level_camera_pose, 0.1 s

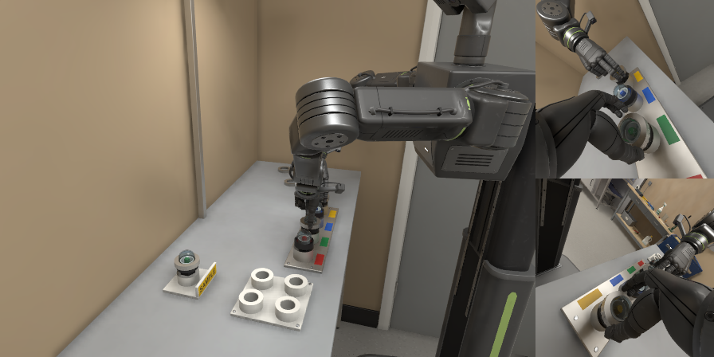R 175 474 1066, 0 100 0, 1 0 -100, 60, tips 13 2 104, 20 75 105, 4 75 105, -9 35 48, -18 35 44. L 123 474 899, 0 100 -1, -10 -1 -100, 60, tips 12 -3 104, 20 -75 105, 5 -76 105, -9 -34 51, -18 -33 46. Base. Camera 547, 0 37 93, 100 -1 0
R544619517500600500501500400060t500500500i500500500m500500500r500500500l500500500 L531618475500600499490499400060t500500500i500500500m500500500r500500500l500500500 B500500500

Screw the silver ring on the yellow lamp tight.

R544619517500600500547500412060t500501500i500499500m500499500r500500501l500500501 L529618474500600499537499407060t500499500r500501502l501500501
